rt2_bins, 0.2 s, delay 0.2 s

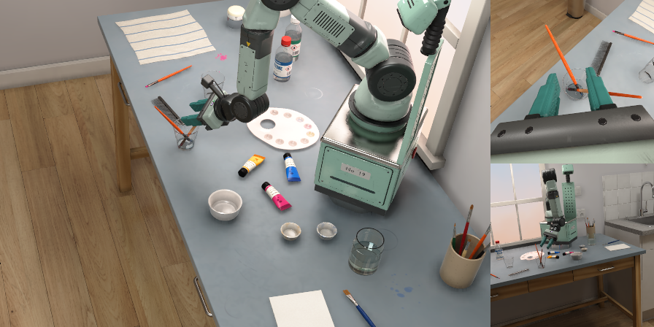R 465 111 949, 80 -16 -58, 1 -96 27, 40. Camera -247 1519 2253, 26 -68 -68, -90 -42 7

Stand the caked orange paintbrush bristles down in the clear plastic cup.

0 116 131 142 128 128 128 145
